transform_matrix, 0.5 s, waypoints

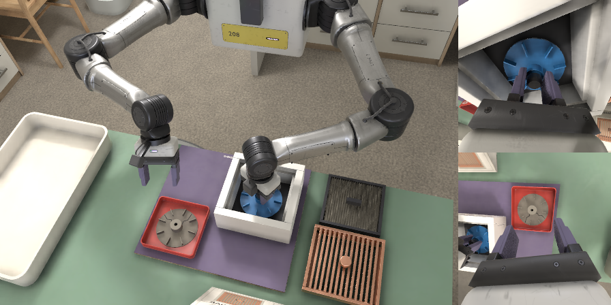R 637 -97 189, 48 12 -87, 23 -97 0, 66. L 551 134 69, 0 0 -100, 50 87 0, 30. Base. Camera 1107 296 1062, -54 -23 -81, -29 95 -8
right matrix: 0.845 0.227 0.484 0.637 0.196 -0.974 0.115 -0.097 0.498 -0.003 -0.867 0.189; gripper: 0.066
left matrix: -0.868 0.496 -0.004 0.551 0.497 0.868 0.000 0.134 0.003 -0.002 -1.000 0.069; gripper: 0.030
base: 0.000 0.000 0.000

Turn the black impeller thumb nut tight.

left matrix: -0.978 0.210 -0.004 0.550 0.210 0.978 -0.002 0.135 0.003 -0.003 -1.000 0.069; gripper: 0.033
